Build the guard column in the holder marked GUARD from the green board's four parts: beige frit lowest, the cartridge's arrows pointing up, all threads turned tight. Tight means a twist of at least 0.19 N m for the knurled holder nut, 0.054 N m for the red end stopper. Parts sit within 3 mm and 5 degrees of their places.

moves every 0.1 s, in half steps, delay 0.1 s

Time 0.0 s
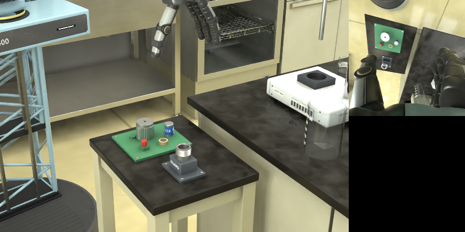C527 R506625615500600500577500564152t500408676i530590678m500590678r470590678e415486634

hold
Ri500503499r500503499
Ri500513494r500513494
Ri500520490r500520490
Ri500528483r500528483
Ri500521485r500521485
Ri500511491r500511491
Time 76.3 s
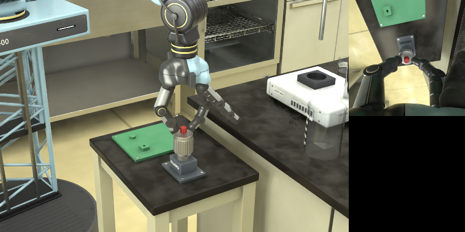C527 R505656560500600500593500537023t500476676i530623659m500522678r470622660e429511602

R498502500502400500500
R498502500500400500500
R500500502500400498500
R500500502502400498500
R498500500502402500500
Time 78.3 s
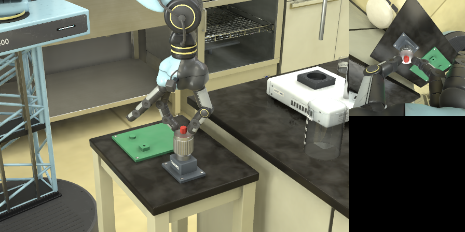C527 R504656560500600500407500537020t500477676i530622659m500521678r470621660e408525577

R500500500500506500500t500506500m500494500
R500500500500506500500t500502499m500498499
R500500500500506500500t500505498i500501499m500493497r500502498
R500500500500508500500t500509496i500497503m500488495r500498501
R500500500500518500500t500510496i500493506m500486494r500494504
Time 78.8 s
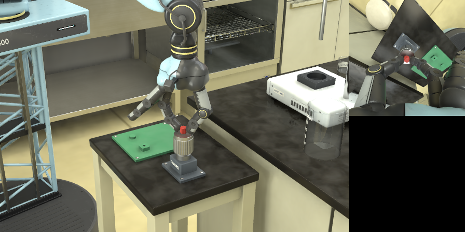C527 R505657560500600500410500543012t500481676i530621660m500516678r470620661e409525577

R500498500500548500500i500491507r500493505
R500498500500578500500t500511496i500491506m500486494r500496503
R500498500498594500500i500493505r500499501
R500498500498596502500i500494504r500501499
R498498502500596502500i500492505r500501499
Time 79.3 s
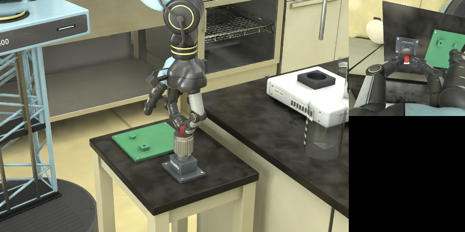C527 R505657560500600500449500586010t500482676i530610669m500515677r470608670e413521582

R498498500500596500500i500495503
R498498500500596500500
R500498502500596500500i500497501r500503498
R500498502500596502500
R500498502500598502500i500496502
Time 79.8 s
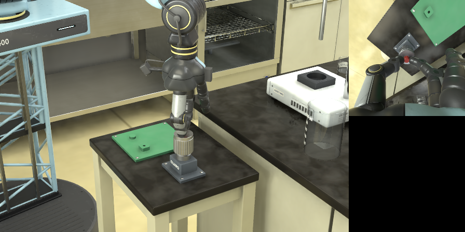C527 R505657559500600500536500593010t500482676i530602673m500515677r470604673e421515592

R500498502500600502500i500495502
R500496502498600500500
R500496502498600500500
R500496502500600500500i500497501m500486495
R500498502500600500500
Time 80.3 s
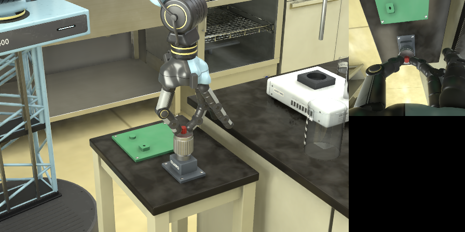C527 R505657559500600500596500527010t500482676i530597675m500515677r470604673e429511602

R502496502500600502500
R502496502500600502500
R502498502500600500500
R500496502498600500500
R502496500500600500500
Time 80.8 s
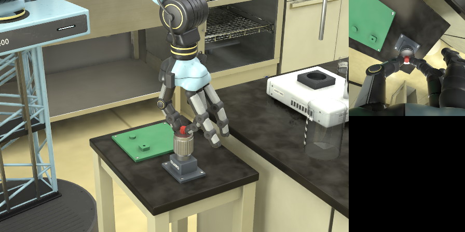C527 R505657559500600500579500439010t500482676i530595676m500515678r470604673e437510611

R502496500500600500500
R502496500500600500500
R502496500498600500500
R502496500498600502500
R502496500500602500500
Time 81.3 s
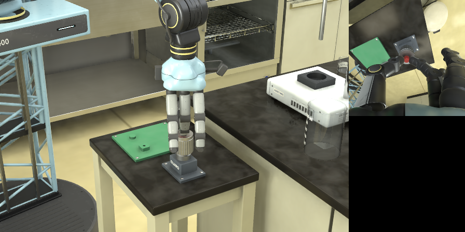C527 R504657559500600500498500400010t500481676i530595676m500515678r470604673e445510621

R502496500500602500500
R502496500500600500500
R502496498498600500500
R502496498498600500500
R500496498500600500500
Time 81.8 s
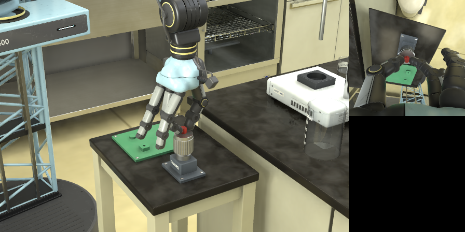C527 R504657560500600500418500443010t500482676i530595676m500515678r470604673e453512630

R500496498500600500500
R500496498500600502500
R500496500498598502500
R500496498498596500500
R500496500498596500500
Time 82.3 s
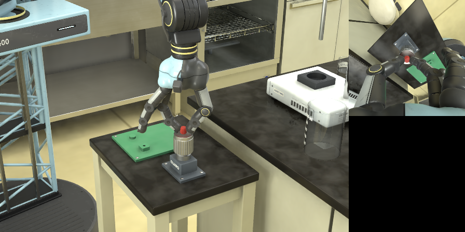C527 R505657560500600500405500531010t500482676i530595676m500516678r470604673e462517640

R500496500500596500500
R500496500500568500500
R500494500500528500500
hold
hold
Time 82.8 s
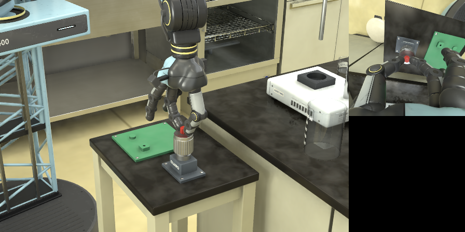C527 R505657560500600500438500578010t500482676i530595676m500516678r470604673e468521647

R500496500500498500500t500506498m500490496r500502499
R500496500500494500500t500501499m500498499r500501500
R500496500500484500500t500499500m500501500
R498496500500468500500
R498498500500440500500t500499500
